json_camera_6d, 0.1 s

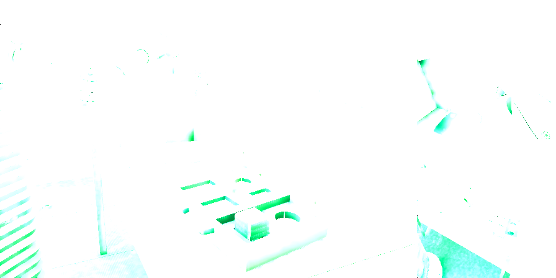R -25 -178 1342, 33 92 -20, 81 -16 57, 35, tips 15 12 124, 14 79 125, 6 45 63, -10 43 56, -22 42 51. Base. Camera 495, 2 -95 -31
{"arm": {"position": [-0.025, -0.178, 1.342], "rotation": [-0.491, 0.349, 0.798, 0.807, -0.163, 0.568], "gripper": 0.035, "thumb": [0.015, 0.012, 0.124], "index": [0.014, 0.079, 0.125], "middle": [0.006, 0.045, 0.063], "ring": [-0.010, 0.043, 0.056], "little": [-0.022, 0.042, 0.051]}, "base": [0.000, 0.000, 0.000]}

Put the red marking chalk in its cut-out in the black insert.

{"arm": {"position": [-0.022, -0.177, 1.341], "rotation": [-0.496, 0.345, 0.797, 0.802, -0.171, 0.573], "gripper": 0.020, "thumb": [0.015, 0.031, 0.122], "index": [0.016, 0.062, 0.123], "middle": [0.006, 0.044, 0.064], "ring": [-0.010, 0.043, 0.056], "little": [-0.021, 0.041, 0.052]}, "base": [-0.011, -0.014, -0.009]}
